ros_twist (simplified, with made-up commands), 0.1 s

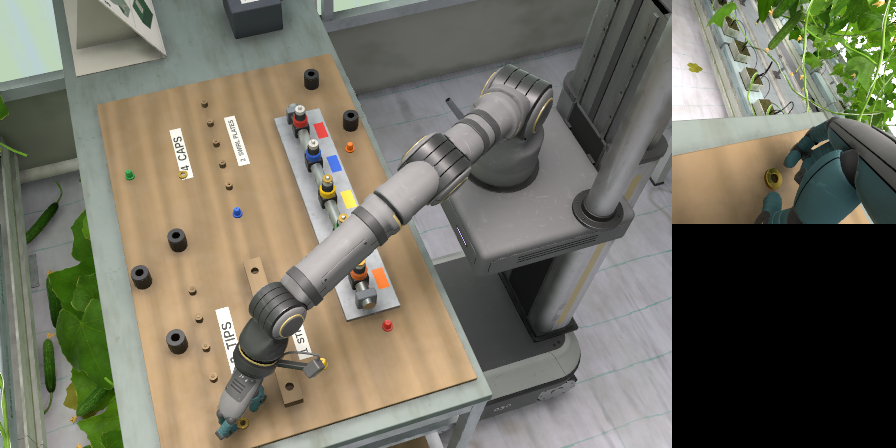R 636 335 16, -1 -1 -100, 86 51 -1, 17, tips 14 19 91, 14 60 91, 5 36 62. Base. Camera 626 767 1135, -17 -54 -82, -95 30 0

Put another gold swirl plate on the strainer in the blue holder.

twist: {linear: {x: 0.000, y: 0.000, z: 0.000}, angular: {x: 0.00, y: 0.00, z: 0.00}}
gripper: {position: 0.017}
thumb: {thumb_x: 0.000, thumb_y: 0.000, thumb_z: 0.000}
index: {index_x: 0.000, index_y: 0.000, index_z: 0.000}
middle: {middle_x: 0.000, middle_y: 0.000, middle_z: 0.000}
cmd_vel: {linear: {x: 0.000, y: 0.000}, angular: {z: 0.00}}
